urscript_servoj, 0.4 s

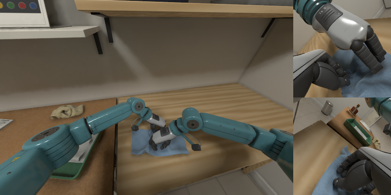R joints 56 53 -60 124 75 -59 -20, 409 -123 16, 0 3 -100, 19 98 3, 14, tips 15 33 125, 21 61 126, 4 62 125. L joints 82 -1 -81 66 91 -59 -43, 488 -140 16, 0 -2 -100, 19 98 -2, 0, tips 15 -40 125, 21 -51 126, 4 -48 124. Torso joints 195. Base. Head -12 38. Camera 202 -18 500, 77 -16 -62, -21 -98 0
servoj([0.9818, 0.9306, -1.0555, 2.1583, 1.3095, -1.0276, -0.3560]) # right
rq_move(219) # right
set_thumb([0.015, 0.033, 0.125]) # right
set_index([0.021, 0.061, 0.126]) # right
set_middle([0.004, 0.062, 0.125]) # right
servoj([1.4252, -0.0188, -1.4172, 1.1493, 1.5943, -1.0267, -0.7440]) # left
rq_move(255) # left
set_thumb([0.015, -0.040, 0.125]) # left
set_index([0.021, -0.051, 0.126]) # left
set_middle([0.004, -0.048, 0.124]) # left
set_torso([0.195])
set_base([0.000, 0.000, 0.0000])
set_head([-0.2092, 0.6642])

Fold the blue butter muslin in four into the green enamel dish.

servoj([0.9808, 0.9309, -1.0561, 2.1572, 1.3095, -1.0264, -0.3574]) # right
rq_move(183) # right
set_thumb([0.016, 0.023, 0.125]) # right
set_index([0.021, 0.066, 0.126]) # right
set_middle([0.004, 0.066, 0.125]) # right
servoj([1.4245, -0.0191, -1.4169, 1.1480, 1.5948, -1.0266, -0.7452]) # left
rq_move(189) # left
set_thumb([0.015, -0.026, 0.124]) # left
set_index([0.021, -0.066, 0.125]) # left
set_middle([0.004, -0.068, 0.125]) # left
set_base([0.000, 0.000, 0.0002])
set_head([-0.2118, 0.6643])
